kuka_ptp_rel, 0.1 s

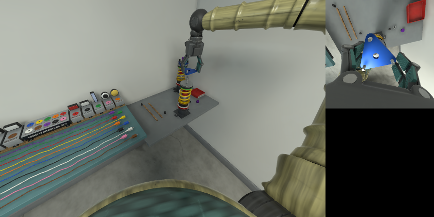R joints 144 43 44 96 125 83 42, 738 -307 1076, 2 -1 -100, -11 -99 1, 83. Torso joints 487. Base. Camera 131 -17 1342, 73 -14 -67, -19 -98 0

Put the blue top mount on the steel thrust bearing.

PTP_REL {A1 -0.06, A2 0.26, A3 -0.12, A4 0.76, A5 -0.27, A6 -0.47, A7 0.21}
GRIP(70.5)
